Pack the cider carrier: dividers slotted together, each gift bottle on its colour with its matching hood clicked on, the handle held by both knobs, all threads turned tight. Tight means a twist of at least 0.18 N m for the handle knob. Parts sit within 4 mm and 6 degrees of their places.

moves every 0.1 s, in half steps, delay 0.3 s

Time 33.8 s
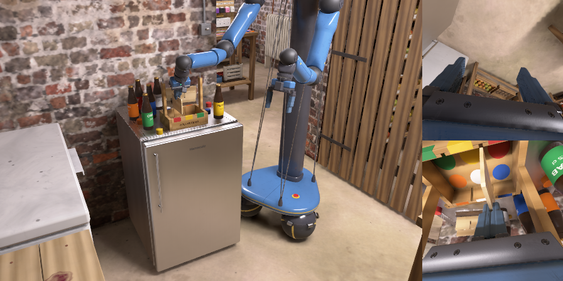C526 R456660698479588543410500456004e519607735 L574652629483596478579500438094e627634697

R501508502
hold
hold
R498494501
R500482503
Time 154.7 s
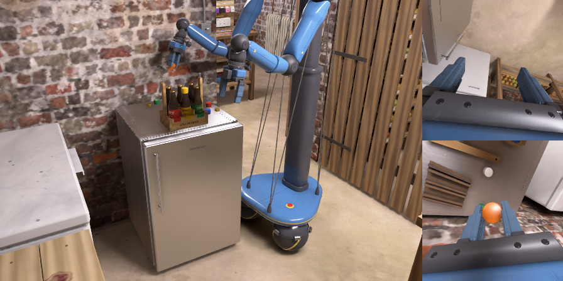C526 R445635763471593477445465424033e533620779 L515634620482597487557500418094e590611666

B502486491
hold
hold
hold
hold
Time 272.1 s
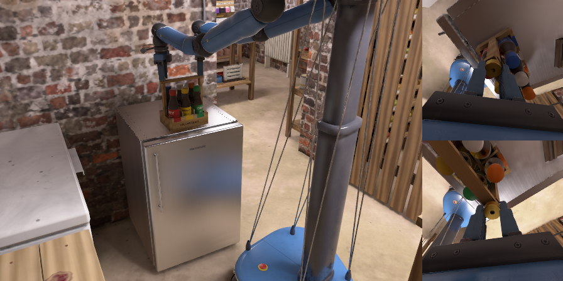C526 R487634713500600500502500600027e558574677 L442633690500600500527500596027e495580631

L498500501500500500500
hold
hold
hold
L500500500
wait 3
R498498501501502502512 L500500500500500500512
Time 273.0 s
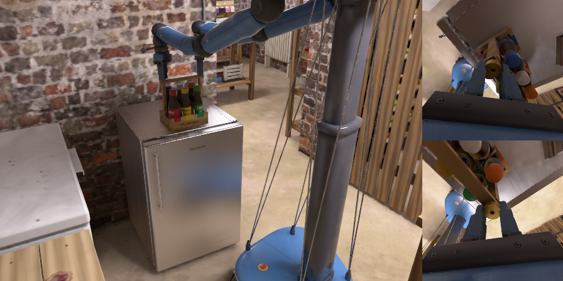C526 R487634713500600500503500600027e558574677 L442633690500600500528500596027e495580631

hold
R498498501500502500500
hold
hold
L500500500
hold
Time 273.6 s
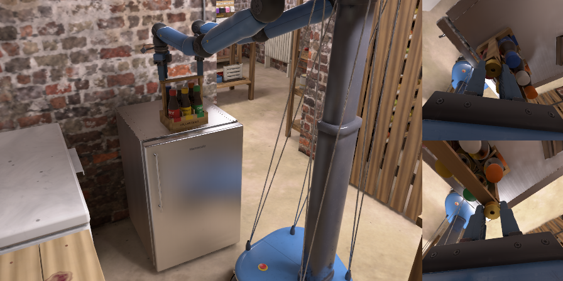C526 R487633713500600500503500600039e558574677 L442633690500600500527500596030e495580631

R499498498 L496500501500502500500
R499498498500490500500 L492502503501494502500
R499498498500452500500 L494500502501454502500
R500500500500416500500 L500500500500416500500
R500498500500402500500 L500498500500402500500
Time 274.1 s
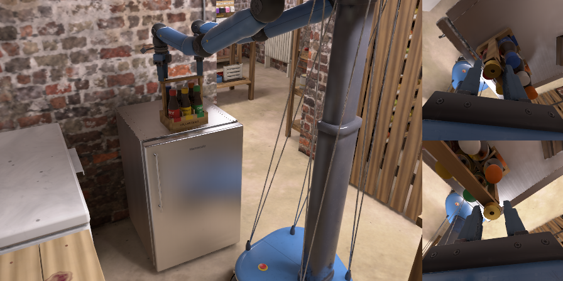C526 R487633713500600500504500600039e558574677 L441633690500600499528500596039e495579631

R500498500500398500500 L502498499500398500500
R500498500500398500500 L502500499500398500500
R502500499500398500500 L502500499500398500500
R502500499500398500500 L500498500500398500500
R500500500500408500500 L500498500500408500500
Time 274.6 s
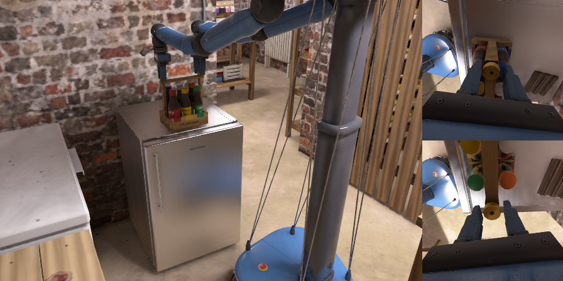C526 R486633713500600500428500570039e558573677 L441633691500600500448500586039e494579632

R500498500500446500500 L500500500500446500500
hold
L502498499500498500500
R502500499500500500480 L502498499500500500480
hold
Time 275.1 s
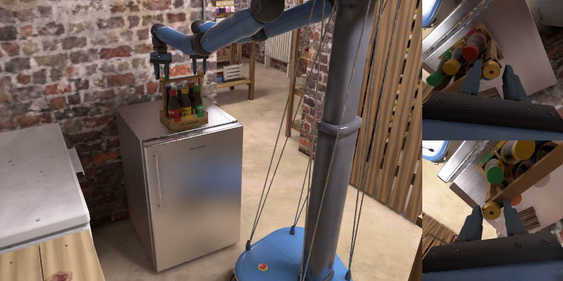C526 R486633713500600500400500505039e558574677 L441634691500600500405500530039e494579632

hold
hold
hold
hold
R500500500500504500500 L497500500501504502500
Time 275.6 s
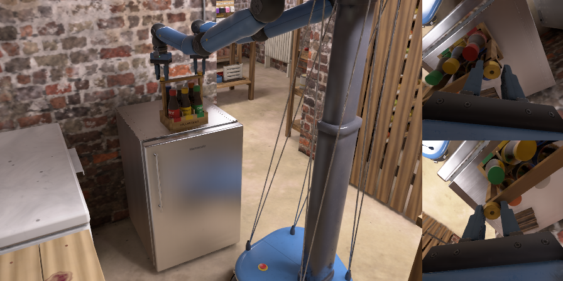C526 R487633713500600500400500504027e558574677 L441634691500600499404500529028e494579632

R500500500500520500500 L497500500501520502500
R500500500500538500500 L497500500501538502500
R500500500500546500500 L497500500500546500500
R498500501500546500500 L497500500500546500500
R498500501500546500500 L497500500500546500500
R499500498500546500500 L498500501500546500500
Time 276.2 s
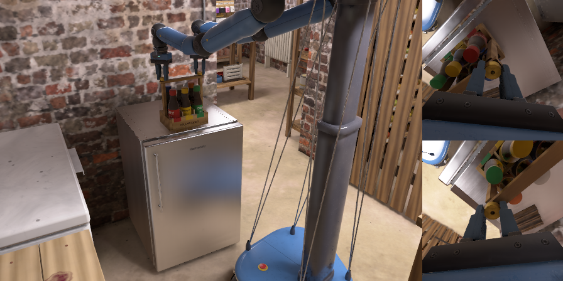C526 R487633713500600500402500520028e558574677 L441634691500600500410500544029e494579632

R499500498500546500500 L497500502500546500500
R498500501500542500500 L498500501501540502500
R498500501500524500500 L496498501501524502500
hold
hold
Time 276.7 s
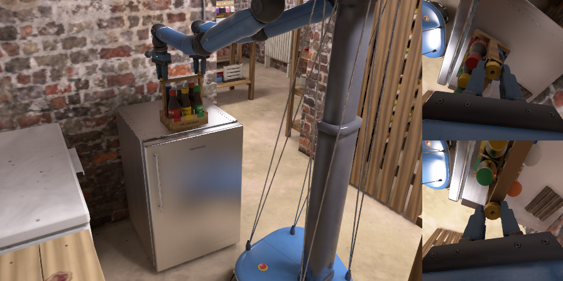C526 R487633713500600500418500558029e558573677 L441634691500600499436501577029e494579632

hold
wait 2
R496500501
hold
hold
R496500501498518501500 L498500501500518500500
